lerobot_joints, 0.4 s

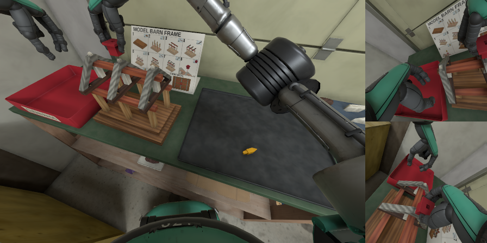R joints 94 0 -52 69 69 -82 2, 541 150 306, 5 6 -100, 50 86 7, 27, tips 15 33 125, 23 75 127, 2 74 127, -10 40 66, -21 39 59. L joints 123 69 -92 102 83 -79 33, 538 321 300, 0 0 -100, -100 0 0, 37, tips 15 -21 125, 23 -73 126, 6 -72 125, -10 -40 67, -22 -39 59. Torso joints 242. Base. Camera 136 -6 447, 62 -6 -78, -9 -100 1
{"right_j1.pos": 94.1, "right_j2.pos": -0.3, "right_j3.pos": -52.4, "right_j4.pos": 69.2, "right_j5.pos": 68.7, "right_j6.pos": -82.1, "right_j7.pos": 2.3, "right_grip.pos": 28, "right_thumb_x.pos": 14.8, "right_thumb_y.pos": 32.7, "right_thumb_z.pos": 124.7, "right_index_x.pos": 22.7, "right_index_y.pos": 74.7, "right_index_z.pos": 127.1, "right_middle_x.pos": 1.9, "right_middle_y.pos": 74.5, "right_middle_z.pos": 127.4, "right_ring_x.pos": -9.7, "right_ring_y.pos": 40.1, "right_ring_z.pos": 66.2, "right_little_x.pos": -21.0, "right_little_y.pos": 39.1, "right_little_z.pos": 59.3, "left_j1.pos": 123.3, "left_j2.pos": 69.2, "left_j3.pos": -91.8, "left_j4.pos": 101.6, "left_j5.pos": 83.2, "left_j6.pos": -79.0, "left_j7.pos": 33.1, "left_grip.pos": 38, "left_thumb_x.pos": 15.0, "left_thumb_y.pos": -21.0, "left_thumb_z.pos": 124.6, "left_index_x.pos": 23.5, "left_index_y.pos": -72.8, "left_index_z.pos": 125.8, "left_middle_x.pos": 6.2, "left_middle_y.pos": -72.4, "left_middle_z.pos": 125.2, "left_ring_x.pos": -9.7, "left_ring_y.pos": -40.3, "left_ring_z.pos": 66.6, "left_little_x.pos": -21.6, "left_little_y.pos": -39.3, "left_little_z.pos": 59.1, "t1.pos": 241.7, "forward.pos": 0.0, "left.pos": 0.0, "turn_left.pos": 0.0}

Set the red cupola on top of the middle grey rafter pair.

{"right_j1.pos": 94.3, "right_j2.pos": -1.3, "right_j3.pos": -53.0, "right_j4.pos": 67.5, "right_j5.pos": 69.3, "right_j6.pos": -81.3, "right_j7.pos": 1.0, "right_grip.pos": 13, "right_thumb_x.pos": 15.3, "right_thumb_y.pos": 48.9, "right_thumb_z.pos": 119.9, "right_index_x.pos": 22.4, "right_index_y.pos": 67.2, "right_index_z.pos": 126.8, "right_middle_x.pos": 2.6, "right_middle_y.pos": 67.4, "right_middle_z.pos": 125.8, "right_ring_x.pos": -9.8, "right_ring_y.pos": 40.1, "right_ring_z.pos": 66.3, "right_little_x.pos": -21.6, "right_little_y.pos": 38.8, "right_little_z.pos": 59.4, "left_j1.pos": 123.2, "left_j2.pos": 69.3, "left_j3.pos": -91.8, "left_j4.pos": 101.6, "left_j5.pos": 83.2, "left_j6.pos": -78.9, "left_j7.pos": 33.0, "left_grip.pos": 38, "left_thumb_x.pos": 15.1, "left_thumb_y.pos": -21.2, "left_thumb_z.pos": 124.2, "left_index_x.pos": 23.1, "left_index_y.pos": -72.8, "left_index_z.pos": 125.8, "left_middle_x.pos": 6.2, "left_middle_y.pos": -72.2, "left_middle_z.pos": 125.1, "left_ring_x.pos": -9.7, "left_ring_y.pos": -40.4, "left_ring_z.pos": 66.7, "left_little_x.pos": -21.4, "left_little_y.pos": -39.3, "left_little_z.pos": 59.1, "t1.pos": 242.3, "forward.pos": -0.1, "left.pos": -0.1, "turn_left.pos": 0.0}
